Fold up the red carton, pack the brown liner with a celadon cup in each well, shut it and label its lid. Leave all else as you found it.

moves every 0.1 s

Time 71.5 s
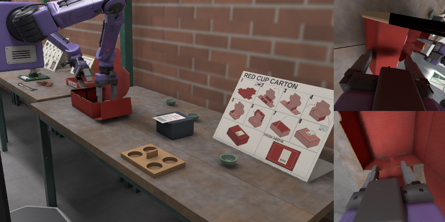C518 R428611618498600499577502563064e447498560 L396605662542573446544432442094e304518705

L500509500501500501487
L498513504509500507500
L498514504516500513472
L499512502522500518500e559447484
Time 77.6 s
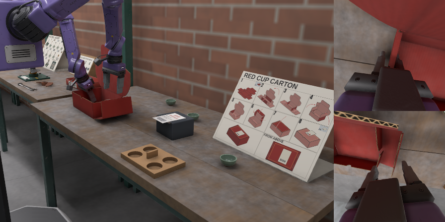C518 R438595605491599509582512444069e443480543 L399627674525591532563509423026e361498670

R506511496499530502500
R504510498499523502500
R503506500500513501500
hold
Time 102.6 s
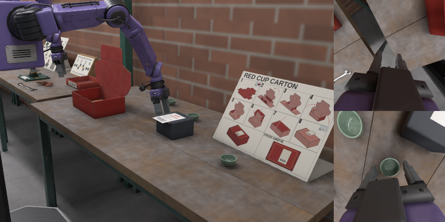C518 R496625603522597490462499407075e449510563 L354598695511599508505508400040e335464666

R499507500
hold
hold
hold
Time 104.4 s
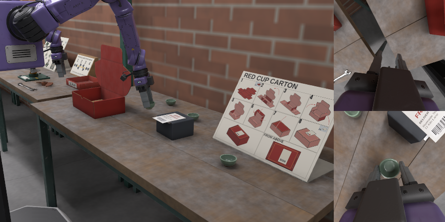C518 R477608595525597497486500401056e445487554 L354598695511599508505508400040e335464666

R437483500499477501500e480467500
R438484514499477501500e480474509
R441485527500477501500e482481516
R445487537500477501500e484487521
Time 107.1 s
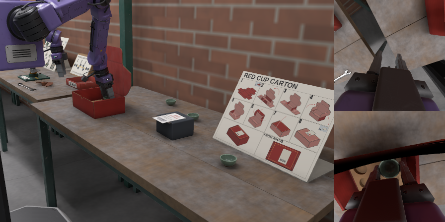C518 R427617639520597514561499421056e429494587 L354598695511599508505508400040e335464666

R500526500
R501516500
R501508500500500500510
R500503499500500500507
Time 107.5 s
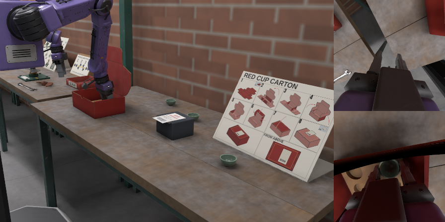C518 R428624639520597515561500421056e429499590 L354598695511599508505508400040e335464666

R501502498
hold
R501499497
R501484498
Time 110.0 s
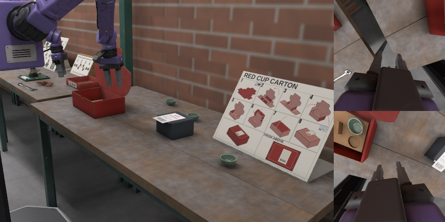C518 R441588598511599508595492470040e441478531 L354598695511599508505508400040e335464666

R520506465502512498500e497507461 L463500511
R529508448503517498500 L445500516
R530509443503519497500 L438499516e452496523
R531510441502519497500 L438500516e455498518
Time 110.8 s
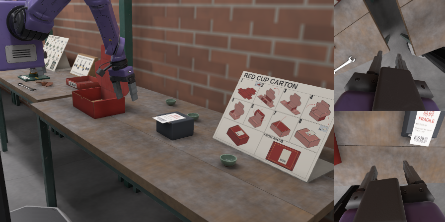C518 R459594567519598509578490438075e431478506 L323598704512599508505507400040e310463677

R534509440502520497500e488472525 Le496500500
R534509439502520497500e495478528 L498500501
R533510439502520497500e501486530
R534509440502519497500e505496518
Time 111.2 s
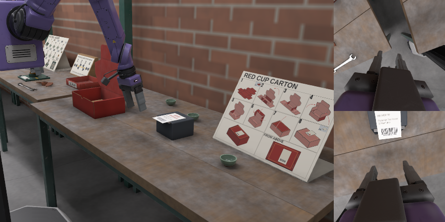C518 R472598543525597506558491419075e429470514 L319598705511599508505508400040e309463677

R534509441502519497500e506506501
R534508440502519497500e505513484
R533509439502520497500e504517476
R533509439502519497500e503520472
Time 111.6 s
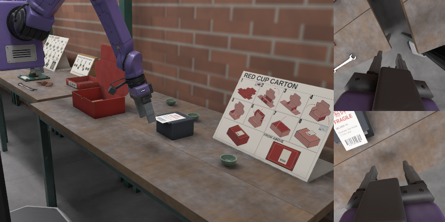C518 R483601523529596503538492408075e430474511 L319598705511599508505508400040e309463677

R532510440502519497500e502522472
R532510440502519497500e502524474
R532510441502520497500e503525477
R532510440502520497500e504527480
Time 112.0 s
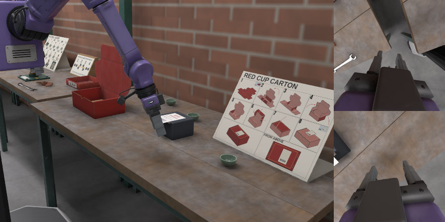C518 R493604505532595499519493402075e431482501 L319598705511599508505508400040e309463677

R532510440502519497500e506528483
R531510440502519497500e508530487
R532509441502519497500e509531490
R530509444502519497500e511533493
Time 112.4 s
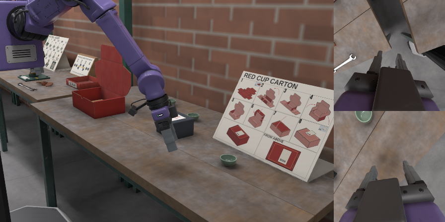C518 R505608481534594494493496400075e433492495 L319598705511599508505508400040e309463677

R528509447502517497500e512534496
R525508454502515497500e511533498
R521507461501513497500
R514504475
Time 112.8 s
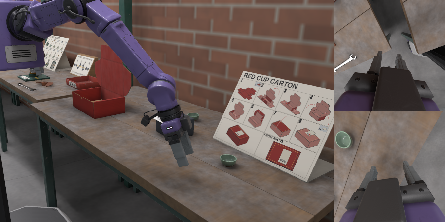C518 R514611464535593490474499403075e437504494 L319598705511599508505508400040e309463677

R507501488500504499500
hold
R500499501
hold
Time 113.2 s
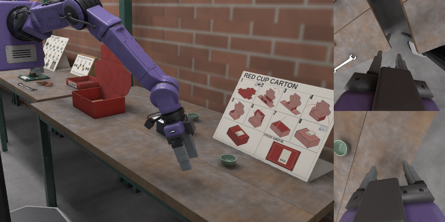C518 R516611461536593489471500404075e437507493 L319598705511599508505508400040e309463677

hold
hold
R499501500
hold
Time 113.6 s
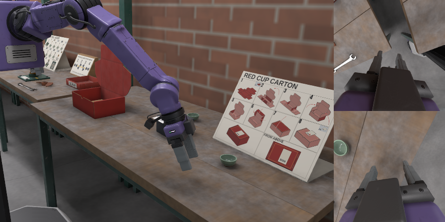C518 R516611461536593488471499404075e437507493 L319598705511599508505508400040e309463677

hold
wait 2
B497500495
B488500482
R498499499 B476501463
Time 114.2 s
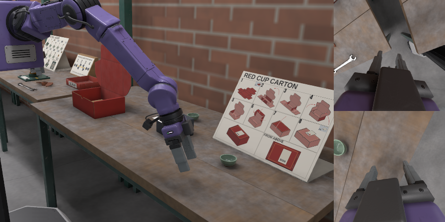C518 R515612460535593488470499405075e434507490 L320598705511599508504507400040e310463676

L499498498 B465502446
R495499495 B458502437
R497500496501501499500 L499498497 B457502438
B461502444
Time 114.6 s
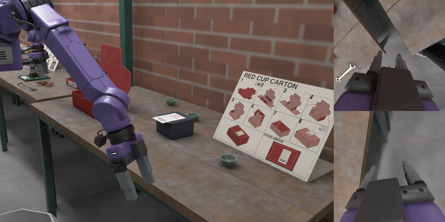C518 R478612419533593483454500411075e407506465 L329597694512599506487508401040e314463669

B471501456
B483500476
R504499503 L501502503 B500500490
R505500504 B517500490
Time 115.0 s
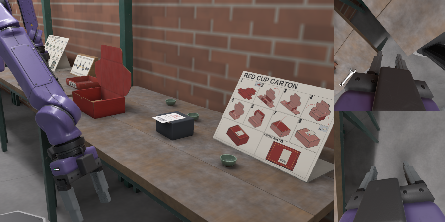C518 R458611402532593480446501416075e391507454 L332597689513599505479508403040e316463665

R504501503499499501500 B535500481
R503502502 B548499472
R502502500 B556498467
B557498467
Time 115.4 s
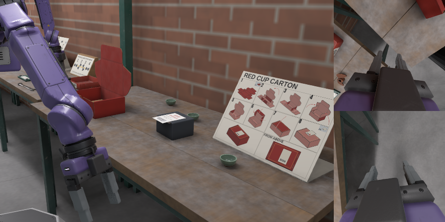C518 R463611401531593478442500418075e400506456 L352598694513599504474508404040e338463672

B551499472
B540499479
B523499486
R497498500 B509500498
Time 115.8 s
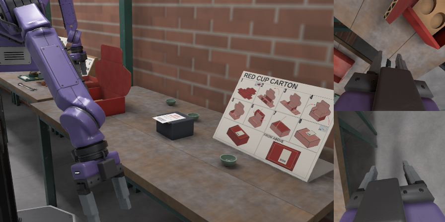C518 R469612397528593475436499423075e408506457 L382598698513599503466507406040e361463676

L495498499 B501500514
B501500530
R501499502 B502500544
R504500503 L501502502 B503500557
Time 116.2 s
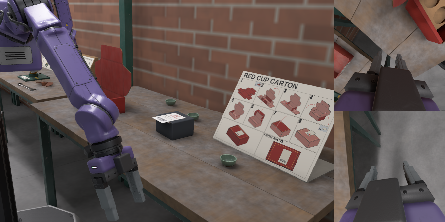C518 R477611403530593477440500420075e416506462 L374597699513599504471508405040e354463677

R504500503 B504500566
B505500574
R499499501 L498499500 B505500579
B505500581
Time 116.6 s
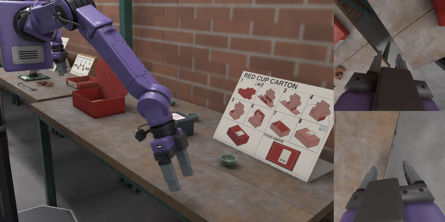C518 R513611439534593484459499409075e439506480 L348598705512599507492508401040e335463679

R501500501 B505500578
B504500573
L500500500 B504500566
R499500499 B503500556
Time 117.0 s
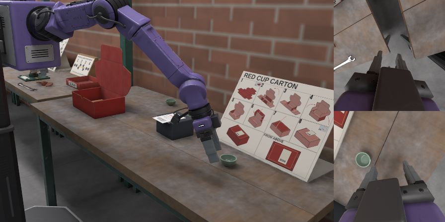C518 R539611479537593491478499402075e457507504 L323598705510599509513508401040e315463676

R498500498 B503500543
L501500500 B502500528
R499500498 B501500513
R500500497 L502500500
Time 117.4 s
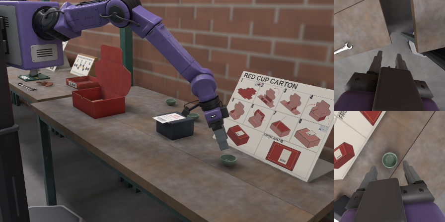C518 R547611497537593494487499401075e464506515 L312598704510599510522508403040e306463674

hold
hold
R499500500
hold
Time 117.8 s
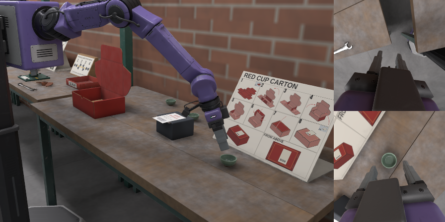C518 R547611496537593495487499401075e464507514 L312598703509599510522508403040e307463674

hold
hold
hold
R508510501
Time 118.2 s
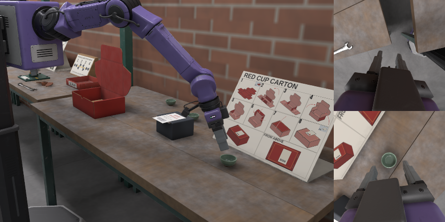C518 R547611496537593495487499401075e464506514 L312598703509599510522508403040e307463674

R514521502501499500500
R514529501
R508529499
R503525497
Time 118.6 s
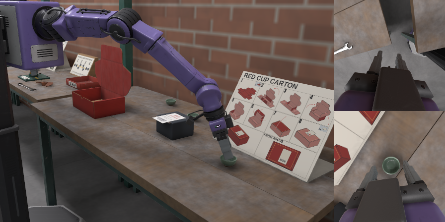C518 R551621497537593496488500401075e464518513 L312598703509599510522508403040e307463674

R500521497
R500516497
R500512499
hold
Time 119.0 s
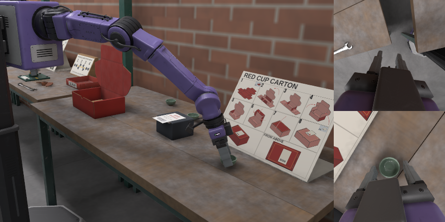C518 R551626496537593496488500401075e465525514 L312598703510599510522508403040e307463674

hold
hold
R499500500
hold
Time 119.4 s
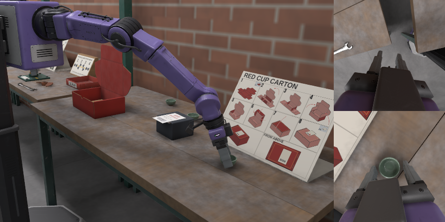C518 R551626496537593496488500401075e465525514 L312598703509599510522508403040e307463674

Re504497507
Re507495513
hold
Re508497514
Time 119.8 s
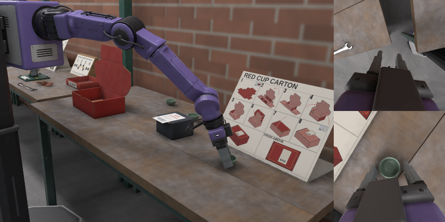C518 R551627496537593496488500401075e467524517 L312598703509599510522508403040e307463674

Re507498514
Re508498517
Re508500517
Re507500518
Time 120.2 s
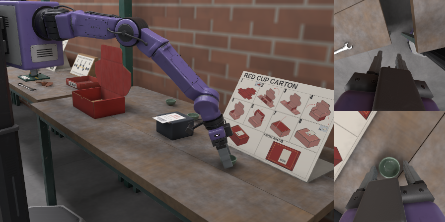C518 R551627496537593496488500401075e469523522 L312598703509599510522508403040e307463674

R500500500500500500475e506502516
Re504502512
hold
hold
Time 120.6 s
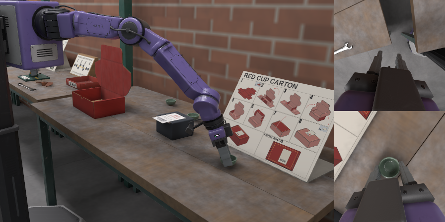C518 R551627496537593496488500401054e470524527 L312598703509599510522508403040e307463674

hold
R500499500500500500494
R500497500
R499483502
R497466506
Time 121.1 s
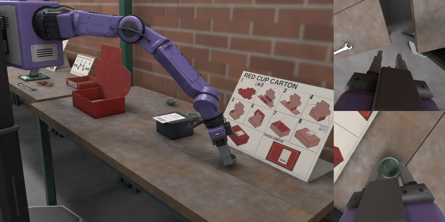C518 R551624496537593496488500401054e471522527 L312598703509599510522508403040e307463674

R487455517500498500500
R476454528499495501500e495433515
R464460538499493502500e490432519
R459466543499492502500
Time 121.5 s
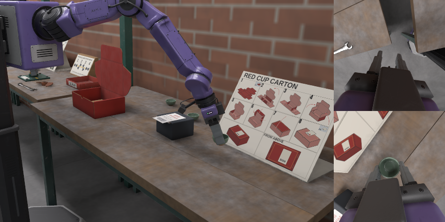C518 R544611504537593497493500400054e469501531 L312598703509599510522508403040e307463674

R457471546500492503500
R456474548500491503500
R456476549500491503500
R455479551500491503500
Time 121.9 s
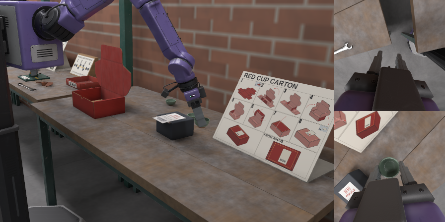C518 R528600522535594501504499400054e462483536 L312598703509599510522508403040e307463674

R455482552500491503500
R454485552500491503500
R454489553500491502500
R453493553500491502500
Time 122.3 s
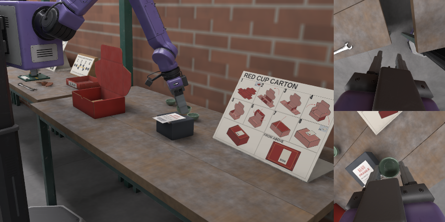C518 R514596538533594503513499401054e454471541 L312598703509599510522508403040e307463674

R453497553500491502500
R453500553500491503500
R453502553500491503500
R453503553500491502500
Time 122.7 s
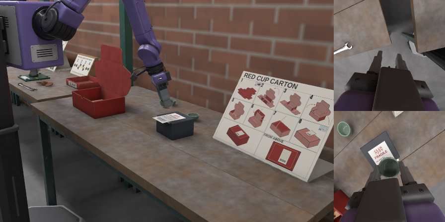C518 R498595556530595506523499403054e449465547 L312598703509599510522508403040e307463674

R453504553500491502500
R453504553500491502500
R453503552500491502500e493496527
R453503552500491502500e492497528
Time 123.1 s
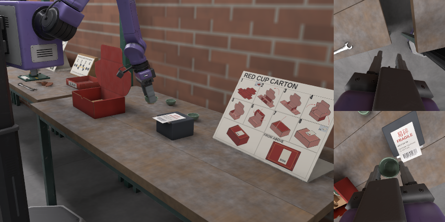C518 R480596576527596509534499406054e446463556 L312598703509599510522508403040e307463674

R452503551500491502500e491498529
R451503550500491502500e488499532
R450502548501491502500
R449501547501492501500
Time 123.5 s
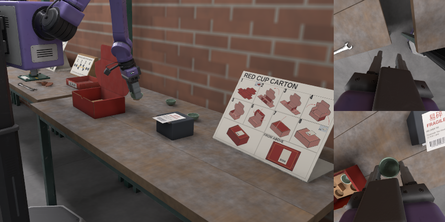C518 R464597593525596511544499410054e442463568 L312598703509599510522508403040e307463674

R448501546502493499500
R446501545502493498500e489504528
R445500544503493497500e490506526
R445499542503493497500
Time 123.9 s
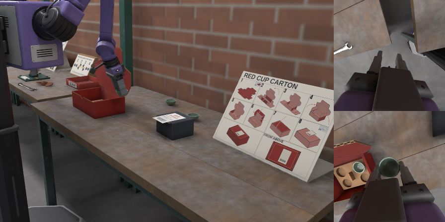C518 R445598609527595515551499414054e437464578 L312598703509599510522508403040e307463674

R444499541504493497500
R444499541503493497500
R446499539503494497500
R450499536502494498500
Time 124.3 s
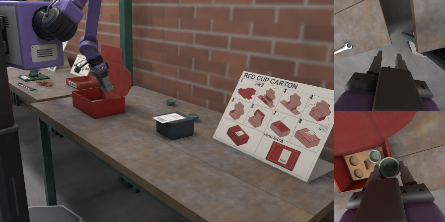C518 R426597622529594520557499418054e428466590 L312598703509599510522508403040e307463674

R458499530502495498500
R467499524502496499500
R480500515
hold
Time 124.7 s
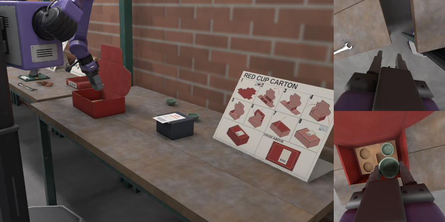C518 R416597629530593522561500420054e421468596 L312598703509599510522508403040e307463674

R498500502
hold
hold
hold
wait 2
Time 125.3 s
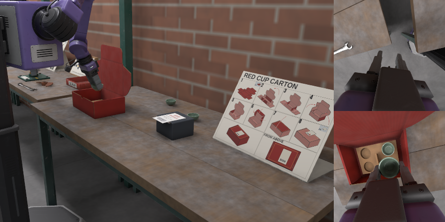C518 R415597630530593523561500420054e420468596 L312598703509599510522508403040e307463674

hold
hold
R501499500
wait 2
R500500500
hold
R500502500
R499513500
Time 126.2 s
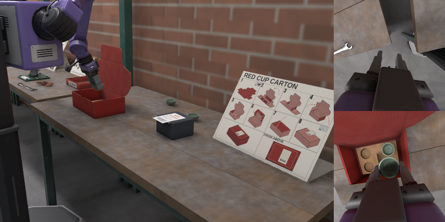C518 R416597630530593523561500420054e421468596 L312598703509599510522508403040e307463674

R498527499e507525522
R497540499e517541530
R497546499e527550529
R498547500e525552526
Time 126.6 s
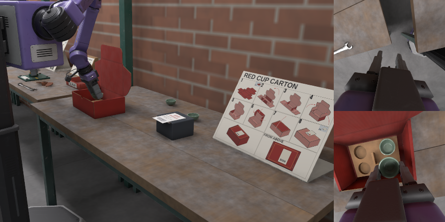C518 R415611630530593522561500420054e425479605 L312598704510599510522508403040e307463674

R499544499e523551520
R500536499e516542514
R500528499e509532510
R500517500e503519506
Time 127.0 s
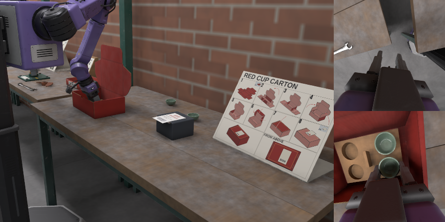C518 R415623630530593523561500420054e431494611 L312598703509599510522508403040e307463674

R500509500500499500510
R500503499500499500509
R501503498
R502503497500500500500
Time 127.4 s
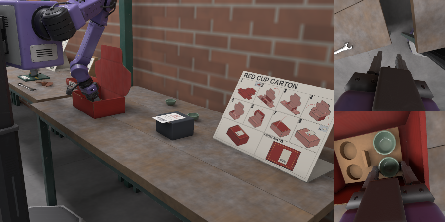C518 R415624630530593523561500421064e432496611 L312598703510599510522508403040e307463674

R502501497
R502486497
R502468498
R501448499
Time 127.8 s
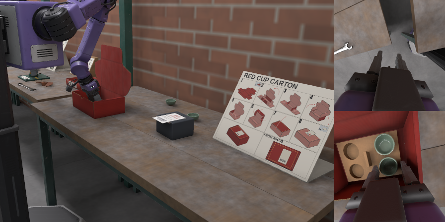C518 R415618629530593523561500421063e432492610 L312598704509599510522508403040e307463674

R502439498
R513444489498503502500
R527455479497507505512
R541472468495511507500
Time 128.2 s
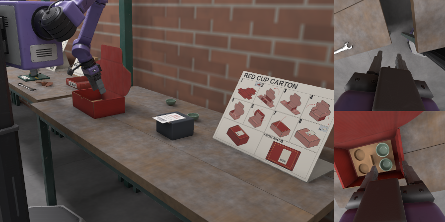C518 R420600625528594520557501418075e435475595 L312598704510599510522507403040e307463674

R549485461495513509500
R552494459494513510500
R553498460494513510500
R554500463495513507500
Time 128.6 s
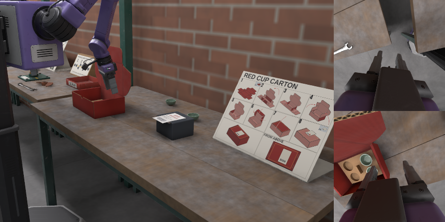C518 R436597613520597512546501411075e446469576 L312598703509599510522508403040e307463674

R557501465497513505500
R560503468498513502500
R562505471499512500500
R564507475499512498500
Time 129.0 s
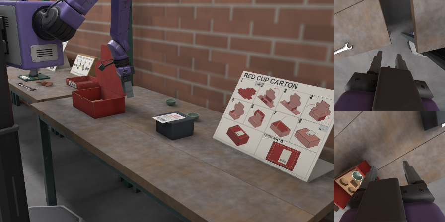C518 R458599601517598506531501405075e451468562 L312598703510599510522508403040e307463674

R565508480500511498500
R566510486500511498500
R567511492500511498500
R568511499499512497500
